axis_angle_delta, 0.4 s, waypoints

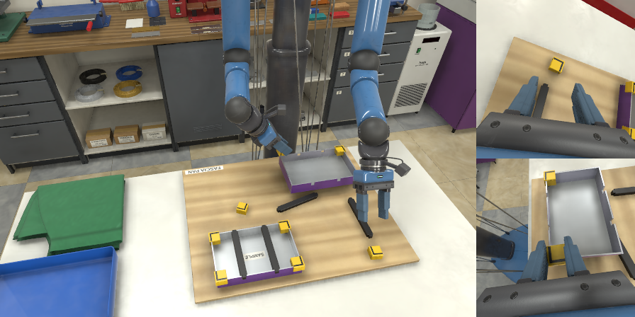R 386 -77 120, -11 66 -74, 98 21 4, 29. L 652 125 98, 61 -1 -79, 23 -95 19, 56. Base. Camera 1213 -245 840, -74 2 -68, 4 100 -2

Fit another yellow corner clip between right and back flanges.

right position: -0.8 0.7 -1.8; rotation: 0.48 0.55 -0.69 5.4; gripper: 0.0
left position: 3.7 0.1 -0.5; rotation: 0.64 -0.53 -0.55 16.4
base: 0.0 0.0 0.0
